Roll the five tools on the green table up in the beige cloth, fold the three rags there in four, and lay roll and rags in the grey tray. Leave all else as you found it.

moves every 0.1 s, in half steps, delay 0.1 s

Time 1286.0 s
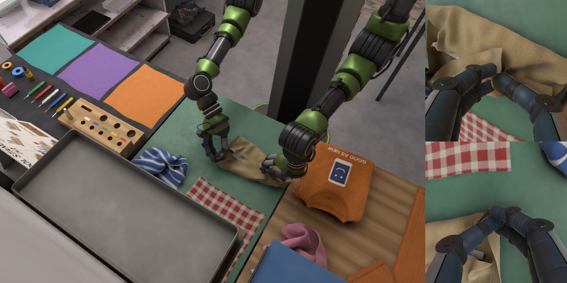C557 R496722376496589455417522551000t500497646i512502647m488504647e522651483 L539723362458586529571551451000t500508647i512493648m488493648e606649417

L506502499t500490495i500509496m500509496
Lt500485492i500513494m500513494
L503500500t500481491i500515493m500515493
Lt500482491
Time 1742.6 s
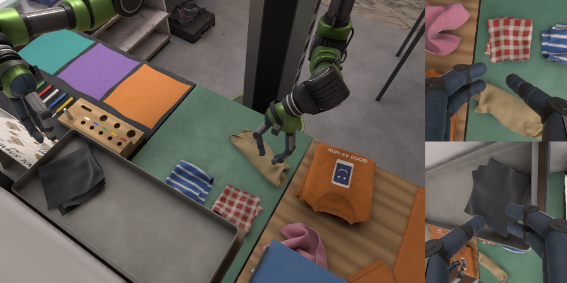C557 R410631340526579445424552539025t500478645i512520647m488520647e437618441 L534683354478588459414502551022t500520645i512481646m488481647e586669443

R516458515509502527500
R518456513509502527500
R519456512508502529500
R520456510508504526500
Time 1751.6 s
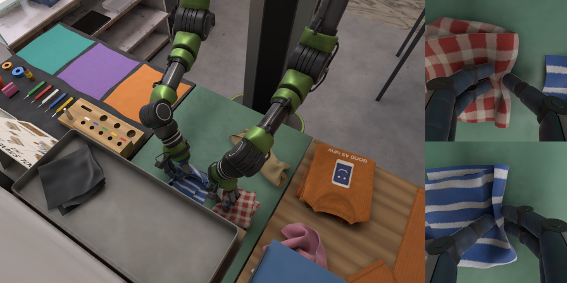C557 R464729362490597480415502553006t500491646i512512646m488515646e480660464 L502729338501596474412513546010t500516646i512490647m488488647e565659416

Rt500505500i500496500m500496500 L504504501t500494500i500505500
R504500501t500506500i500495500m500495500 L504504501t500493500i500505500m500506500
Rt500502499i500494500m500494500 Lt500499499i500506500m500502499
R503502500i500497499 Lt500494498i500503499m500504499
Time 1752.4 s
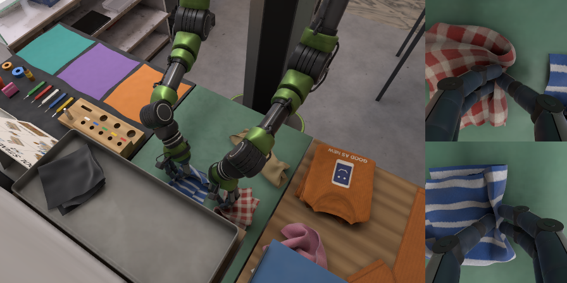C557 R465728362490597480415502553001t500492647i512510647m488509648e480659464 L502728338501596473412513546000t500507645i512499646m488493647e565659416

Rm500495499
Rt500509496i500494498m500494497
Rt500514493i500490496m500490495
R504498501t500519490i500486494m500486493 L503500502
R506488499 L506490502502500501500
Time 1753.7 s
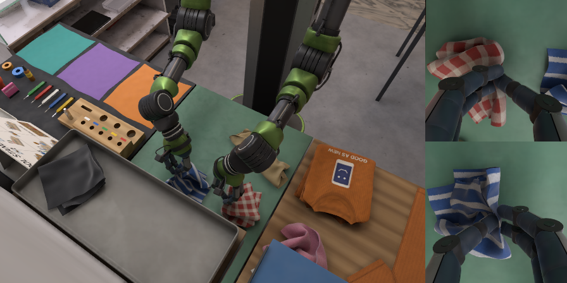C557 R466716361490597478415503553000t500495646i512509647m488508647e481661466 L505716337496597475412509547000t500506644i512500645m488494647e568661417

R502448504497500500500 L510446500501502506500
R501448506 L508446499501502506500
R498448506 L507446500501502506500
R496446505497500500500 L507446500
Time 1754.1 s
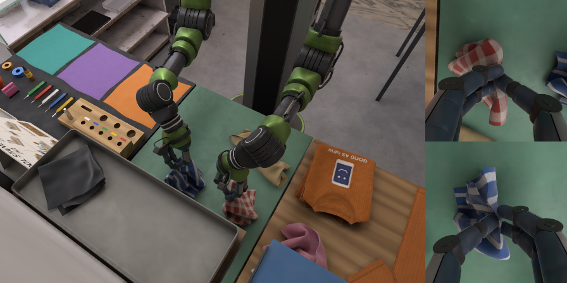C557 R467708362490597477415504553000t500495646i512509647m488508647e481661467 L507708337493597475412506548000t500506644i512500645m488494647e569661417

R495446506 L508446503499502504500
R494446508498500503500 L508446503499502504500
R493444510 L508446503499504504500
R492444511498500503500 L506444502499504504500
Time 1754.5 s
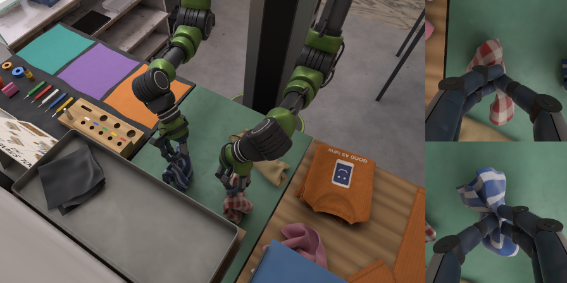C557 R465698363489596476415503553000t500495646i512509647m488508647e481661467 L508698337489596475413503549000t500506644i512500645m488494647e570661417

R493452510 L505452504
L503470502
R499488504
hold
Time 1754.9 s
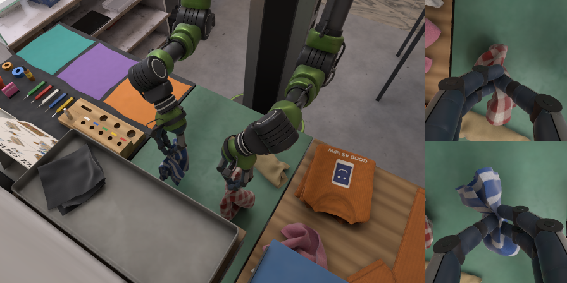C557 R464692364488596475415503553000t500495646i512510647m488508647e481661467 L508692337488596475414502550000t500506644i512500645m488494647e570661416

hold
hold
hold
hold
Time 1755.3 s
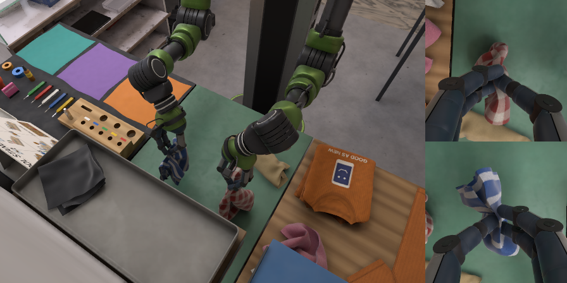C557 R464692364488596475415503553000t500495646i512510647m488508647e480661467 L508692337488596475414502550000t500506644i512500645m488494647e570661416

hold
hold
hold
hold
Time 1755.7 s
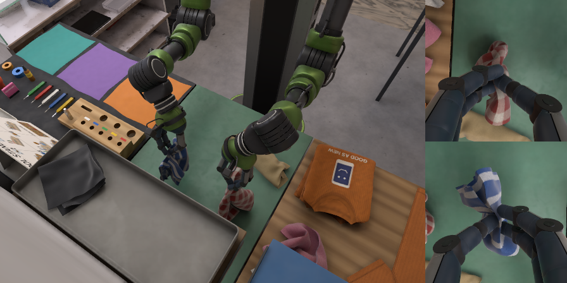C557 R464692364488596475415503553000t500495646i512510647m488508647e480661467 L508692337488596475414502550000t500506644i512500645m488494647e570661416

hold
hold
hold
hold
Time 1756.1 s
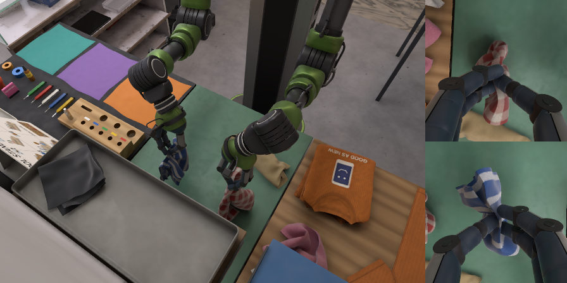C557 R464692364488596475415503553000t500495646i512510647m488508647e481661467 L508692337488596475414502550000t500506644i512500645m488494647e570661416

hold
hold
hold
hold
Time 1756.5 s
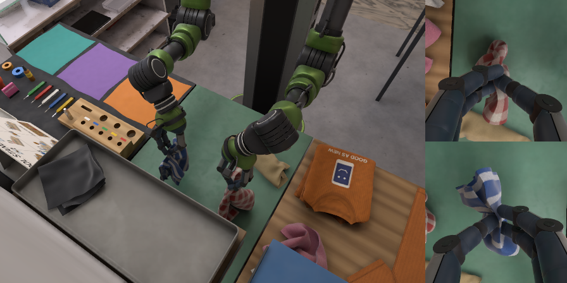C557 R464692364488596475415503553000t500495646i512510647m488508647e480661467 L508692337488596475414502550000t500506644i512500645m488494647e570661416

hold
hold
hold
hold
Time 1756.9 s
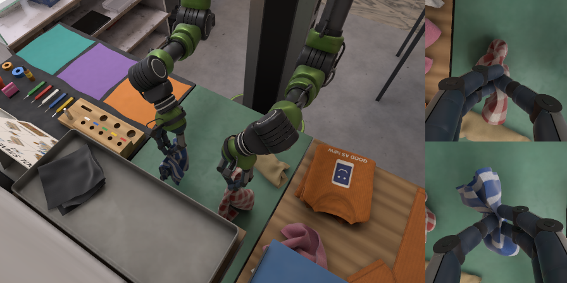C557 R464692364488596475415503553000t500495646i512510647m488508647e480661467 L508692337488596475414502550000t500506644i512500645m488494647e570661416

hold
hold
hold
hold
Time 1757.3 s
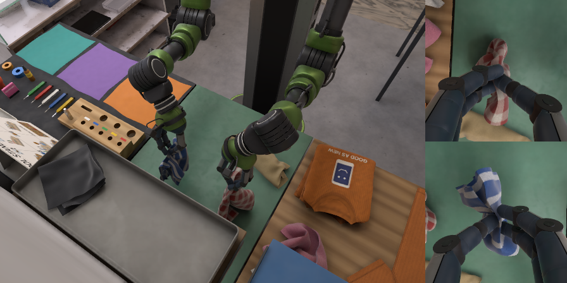C557 R464692364488596475415503553000t500495646i512510647m488508647e480661467 L508692337488596475414502550000t500506644i512500645m488494647e570661416

hold
hold
hold
hold
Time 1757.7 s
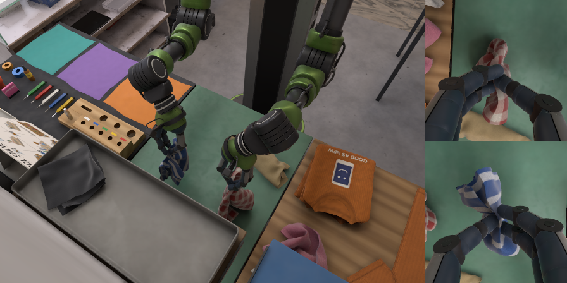C557 R464692364488596475415503553000t500495646i512510647m488508647e480661467 L508692337488596475414502550000t500505644i512500645m488494647e570661416

hold
hold
hold
hold
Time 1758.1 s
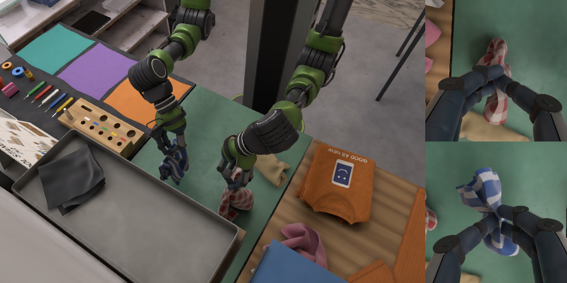C557 R464692364488596475415503553000t500495646i512510647m488508647e480661467 L508692337488596475414502550000t500505644i512500645m488494647e570661416

hold
hold
hold
hold
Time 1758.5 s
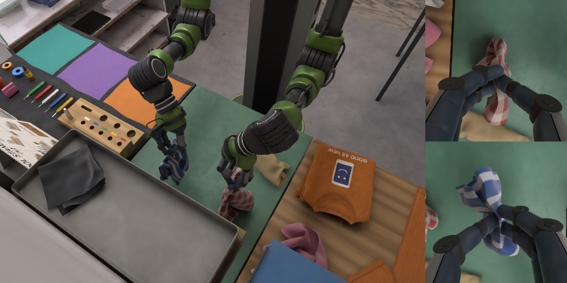C557 R464692364488596475415503553000t500495646i512510647m488508647e480661467 L508692337488596475414502550000t500505644i512500645m488494647e570661416

hold
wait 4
R495476506497500500500 L498476503498500503500
R488454509494500501500 L495454506496500505500
R484436511493500502500 L493436510492500507500
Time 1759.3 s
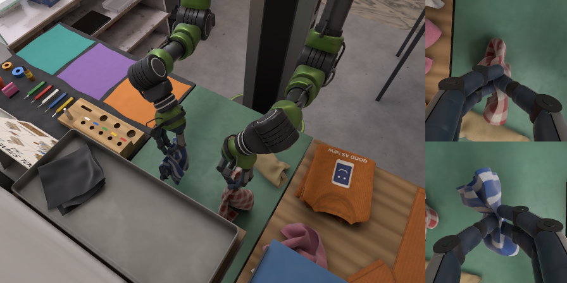C557 R464690364488596474415503553000t500495646i512510647m488508647e480661467 L508691337487596474414502550000t500505644i512500645m488494647e570661416

R483434512492500504500 L492434511492500507500
R483432512494500505500 L492434511492500507500
R482434514494500505500 L491434508492502507500
R482434514495500504500 L491434508492502507500
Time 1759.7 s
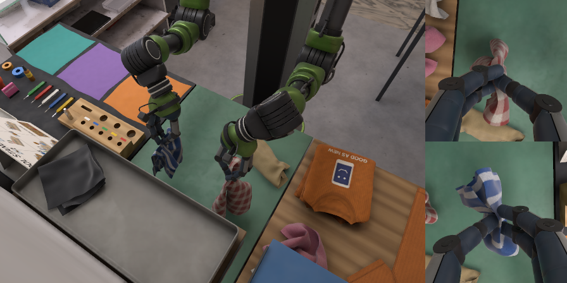C557 R461678366486594470415504553000t500495646i512510647m488508647e479661467 L506678339483594470414500550000t500505644i512500645m488494647e569661416

R482434514493500502500 L491434508494502505500
R480434513493500502500 L490434510494500505500
R480434513494500505500 L492434511494500505500
R482436514494500505500 L492436511492500507500
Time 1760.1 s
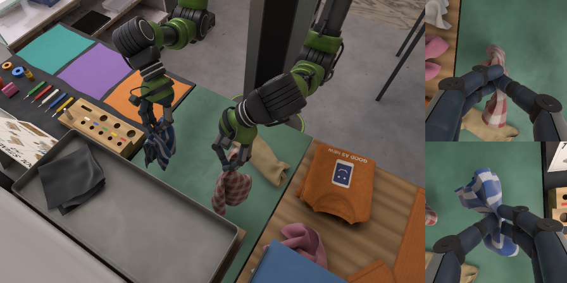C557 R457666368484593466415505553000t500495646i512510647m488508647e477660466 L505667340479592466414500551000t500505644i512500645m488494647e568660415

R482436514494500505500 L490436510492500507500
R482436514492500504500 L490436510492502507500
R480436513492500504500 L489436512492502507500
R479436514492500504500 L489436512492502507500
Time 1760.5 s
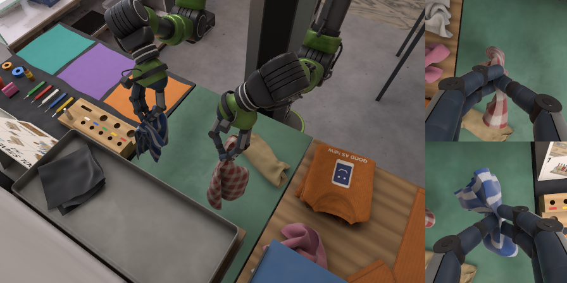C557 R454657370481591462415504552000t500495646i512510647m488508647e476659464 L503657341476589462414499551000t500505644i512500645m488494647e567659414

R479436514492500504500 L489436512491502506500
R478436516492500504500 L489436512491502506500
R481438516492500504500 L490438513492502504500
R481436516492500507500 L489438512494502505500
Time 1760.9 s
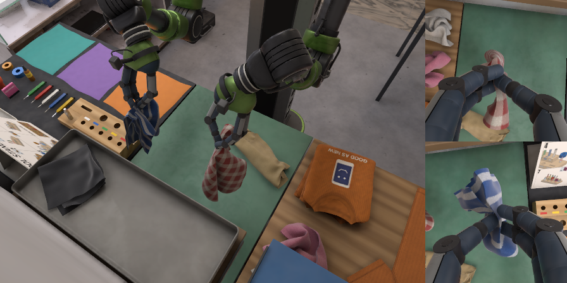C557 R450645372479588457415505552000t500495646i512510647m488508647e472657461 L501645343472586458415498553000t500505644i512500645m488494647e564657411

R479436514492500507500 L489436512492502507500
R478436516492500507500 L486438512492502507500
R478438516492500504500 L486438512492502507500
R477438517492500504500 L485436514492502507500
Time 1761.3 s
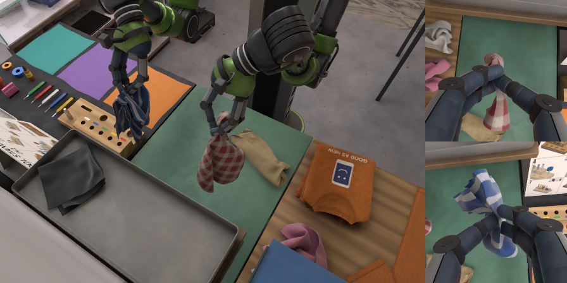C557 R446635374476585454415504552000t500495646i512510647m488508647e470655459 L498635344469583455416498554000t500505644i512500645m488494647e562655409

R475438516492500504500 L486436512494502505500
R472436514 L483434510494502505500
R470436510495500504500 L479436504
R465438503 L471434498496500502500
